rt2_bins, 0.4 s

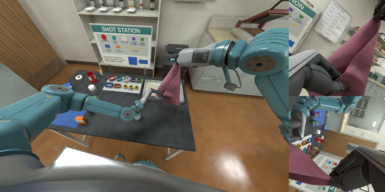R 500 -42 400, 83 21 -51, -22 97 4, 0, tips 14 42 125, 21 51 126, 4 49 125. L 470 -18 196, 24 -96 -15, -94 -20 -26, 0, tips 15 -38 125, 21 -50 126, 4 -47 126. Base. Camera 125 17 608, 61 14 -78, 22 -98 0

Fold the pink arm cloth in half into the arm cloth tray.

0 130 124 125 145 142 103 255 128 128 128 128 128 128 128 128 128 130 144 133 130 154 122 254 128 128 128 128 128 128 128 128 128 128 128 128
